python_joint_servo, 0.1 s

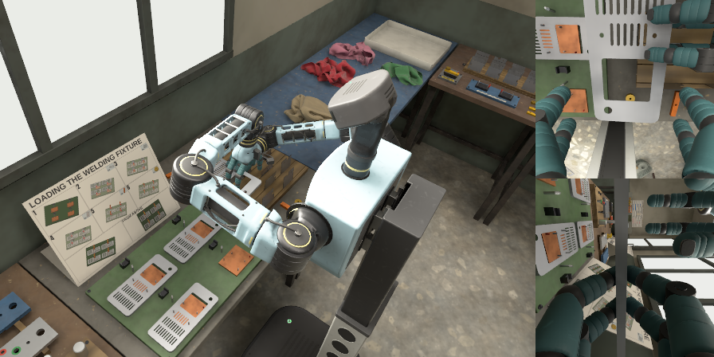R joints 43 49 -66 82 -18 61 69, 472 -84 165, -1 100 -1, -1 1 100, 0, tips 19 -5 131, 19 6 131, -19 5 131, -19 -6 130. L joints 99 9 -95 94 -81 86 -5, 401 -49 209, -1 0 -100, 1 -100 0, 105, tips 19 61 131, 19 -60 131, -19 -60 131, -19 61 131. Torso joints 765. Base. Camera -126 741 1139, 35 -62 -70, -81 -57 10
right.servo_j([0.743, 0.863, -1.158, 1.432, -0.315, 1.069, 1.209])
right.gripper.move(0.000)
right.move_thumb(0.019, -0.005, 0.131)
right.move_index(0.019, 0.006, 0.131)
right.move_middle(-0.019, 0.005, 0.131)
right.move_ring(-0.019, -0.006, 0.130)
left.servo_j([1.726, 0.158, -1.664, 1.648, -1.420, 1.494, -0.088])
left.gripper.move(0.105)
left.move_thumb(0.019, 0.061, 0.131)
left.move_index(0.019, -0.060, 0.131)
left.move_middle(-0.019, -0.060, 0.131)
left.move_ring(-0.019, 0.061, 0.131)
torso.move(0.765)
base.move(0.000, 0.000, 0.000)

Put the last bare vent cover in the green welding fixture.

right.servo_j([0.736, 0.861, -1.155, 1.430, -0.306, 1.070, 1.207])
right.move_thumb(0.019, 0.010, 0.123)
right.move_index(0.019, -0.018, 0.117)
right.move_middle(-0.019, -0.018, 0.117)
right.move_ring(-0.019, 0.015, 0.118)
left.servo_j([1.725, 0.156, -1.662, 1.647, -1.424, 1.488, -0.090])
left.move_index(0.019, -0.060, 0.132)
